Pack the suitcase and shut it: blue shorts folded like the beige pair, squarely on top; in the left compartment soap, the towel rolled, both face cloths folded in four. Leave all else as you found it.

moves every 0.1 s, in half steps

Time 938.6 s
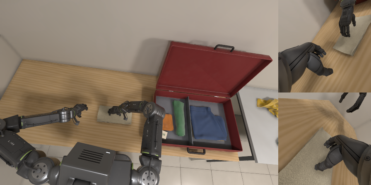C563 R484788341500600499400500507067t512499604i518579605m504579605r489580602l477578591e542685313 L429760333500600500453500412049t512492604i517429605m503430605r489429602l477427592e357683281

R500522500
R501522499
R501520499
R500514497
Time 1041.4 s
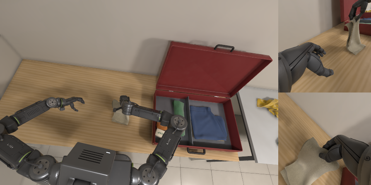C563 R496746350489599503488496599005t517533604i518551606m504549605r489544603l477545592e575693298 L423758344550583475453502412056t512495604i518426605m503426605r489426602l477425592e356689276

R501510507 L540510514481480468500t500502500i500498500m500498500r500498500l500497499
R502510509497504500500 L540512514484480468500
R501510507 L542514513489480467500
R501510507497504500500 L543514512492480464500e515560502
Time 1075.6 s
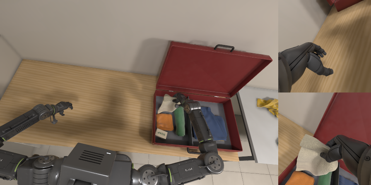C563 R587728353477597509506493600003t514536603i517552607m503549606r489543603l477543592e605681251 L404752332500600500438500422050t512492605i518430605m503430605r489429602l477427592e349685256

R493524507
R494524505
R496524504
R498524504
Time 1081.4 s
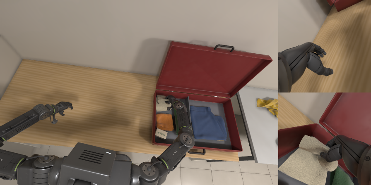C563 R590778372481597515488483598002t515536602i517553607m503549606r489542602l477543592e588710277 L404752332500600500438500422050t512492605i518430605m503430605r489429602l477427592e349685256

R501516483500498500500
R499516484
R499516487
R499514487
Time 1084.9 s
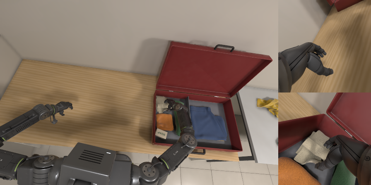C563 R591782362484599495487503599064t513501604i517577605m503578605r489578602l477577591e590706276 L404752332500600500438500422050t512492605i518430605m503430605r489429602l477427592e349685256

R500498497499500501500
hold
hold
R499498499
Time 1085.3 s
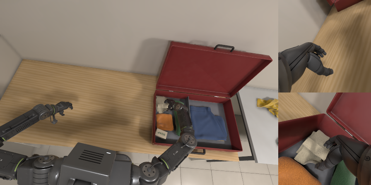C563 R591782362483598494487504599064t513501604i517577605m503578605r489578602l477578591e590706276 L404752332500600500438500422050t512492605i518430605m503430605r489429602l477427592e349685256

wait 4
R499496499
hold
hold
hold
R492494500499502499500
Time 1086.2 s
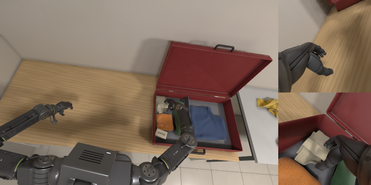C563 R591782362483598494487504599064t513501604i517577605m503578605r489578602l477578591e590706276 L404752332500600500438500422050t512492605i518430605m503430605r489429602l477427592e349685256

R483490502497506500500
R477484505496508498500
R474484505494510500500
R474488505494510500500
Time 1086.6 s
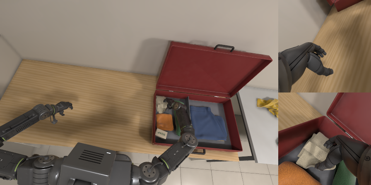C563 R588780363483598493491506599064t513501604i517577605m503578605r489578602l477578591e591704276 L404752332500600500438500422050t512492605i518430605m503430605r489429602l477427592e349685256

R473494506494508500500e495484513
R471498507497508500500
R473498506497508500500
R479498503
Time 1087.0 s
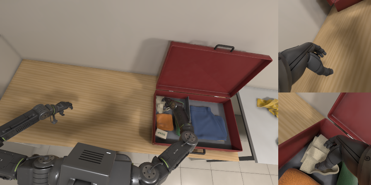C563 R583779364483598491496508600064t513501604i517577605m503578605r489578602l477578591e591702278 L404752332500600500438500422050t512492605i518430605m503430605r489429602l477427592e349685256

R489498500
hold
hold
hold
R499502496493500498500t500502500i500499500m500498500r500499500l500499500
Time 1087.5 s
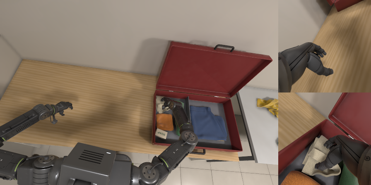C563 R582779365483598491497509600064t513501604i517577605m503578605r489578602l477578591e591701279 L404752332500600500438500422050t512492605i518430605m503430605r489429602l477427592e349685256

R498506491485500495500
R496508490478500493500
R496508487478500493500l499502499
R496504484485500495500
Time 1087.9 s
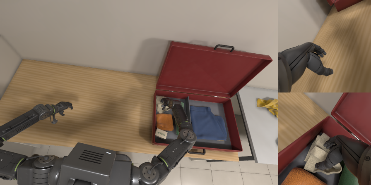C563 R582781363485597482498518598061t513503604i517576605m503576605r489577602l478574592e589701281 L404752332500600500438500422050t512492605i518430605m503430605r489429602l477427592e349685256

R497502481
R498502477496500498500
R498502477
R500500476
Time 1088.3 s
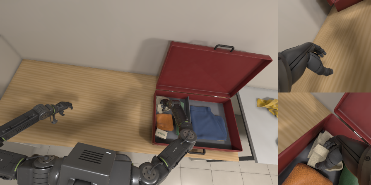C563 R581781360487597478498522597060t513503604i517576605m503576605r489577602l478574592e590700281 L404752332500600500438500422050t512492605i518430605m503430605r489429602l477427592e349685256

R498500477
R499498479
R499494482
R501492483
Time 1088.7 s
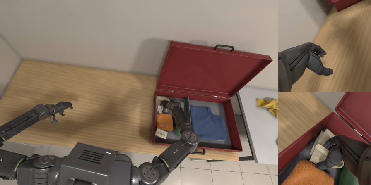C563 R581781357487597478498522597060t513503604i517576605m503576605r489577602l478574592e592699278 L404752332500600500438500422050t512492605i518430605m503430605r489429602l477427592e349685256

R499490484
R501490483
R501490483
R499492484
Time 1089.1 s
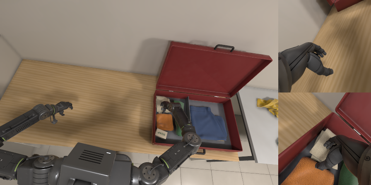C563 R581780355487597478498522597060t513503604i517576605m503576605r489577602l478574592e593698276 L404752332500600500438500422050t512492605i518430605m503430605r489429602l477427592e349685256

R501494483
R499496484
R501496483
R501496483
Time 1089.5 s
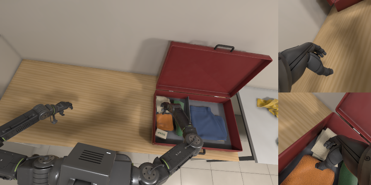C563 R581779352487597478498522597060t513503604i517576605m503576605r489577602l478574592e595697274 L404752332500600500438500422050t512492605i518430605m503430605r489429602l477427592e349685256

R499496482
R499500484
R499504484
R501506486
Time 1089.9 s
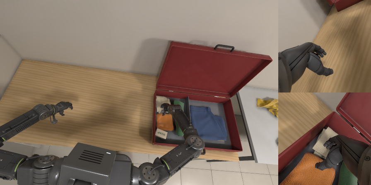C563 R581779350487597478498522597060t513503604i517576605m503576605r489577602l478574592e596697272 L404752332500600500438500422050t512492605i518430605m503430605r489429602l477427592e349685256

R501506486
R501506486
R499506484
R499508487e501496501
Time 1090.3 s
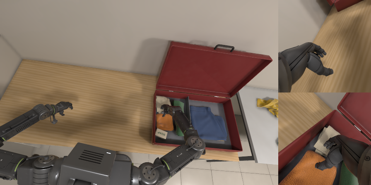C563 R581781348487597478498522597060t513503604i517576605m503576605r489577602l478574592e597697270 L404752332500600500438500422050t512492605i518430605m503430605r489429602l477427592e349685256

R499508490
R500510494
R499508496
R499510496
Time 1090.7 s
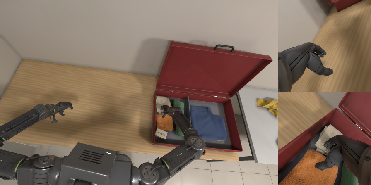C563 R581782347487596477498522597060t513503604i517576605m503576605r489577602l478574592e597697271 L404752332500600500438500422050t512492605i518430605m503430605r489429602l477427592e349685256

R499508496
R500506497
hold
R500496500
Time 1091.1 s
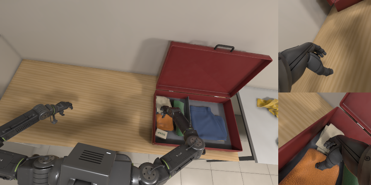C563 R581784347487596477498523597060t513503604i517576605m503576605r489577602l478574592e597697271 L404752332500600500438500422050t512492605i518430605m503430605r489429602l477427592e349685256

R500488500
R500482503
R500478503
R501478504
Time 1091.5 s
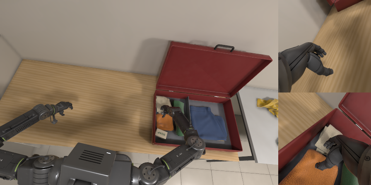C563 R581781347487596477498522597060t513503604i517576605m503576605r489577602l478574592e597696270 L404752332500600500438500422050t512492605i518430605m503430605r489429602l477427592e349685256

R500476506
R501472507506498500500
R501466510508500500500
R502462511513500499500
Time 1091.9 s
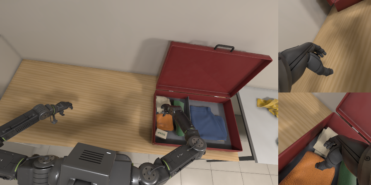C563 R581777349487597479498520598060t513503604i517576605m503576605r489577602l478574592e598695270 L404752332500600500438500422050t512492605i518430605m503430605r489429602l477427592e349685256

R504460513514500501500
R502460514514500501500
R504462513514500501500
R502472509
